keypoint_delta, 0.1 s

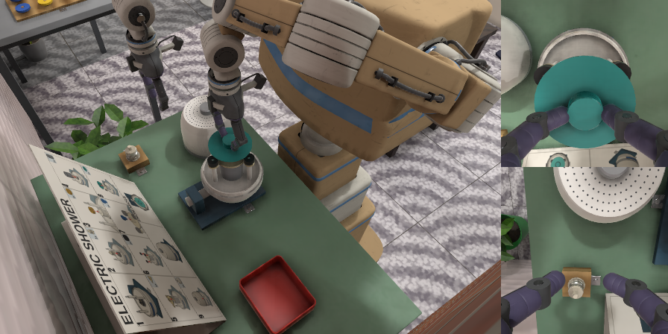R -221 645 678, 0 100 0, 55 0 -83, 33, tips 0 -25 146, 0 24 147. L -47 634 546, 0 100 0, 56 0 -83, 25, tips 0 22 145, 0 -20 146. Base. Camera 831, 0 80 60, 100 0 0

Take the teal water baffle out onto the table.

R500500500498500503502500496t500500500i500500500 L503477480491500512508500488t500486495i500521492
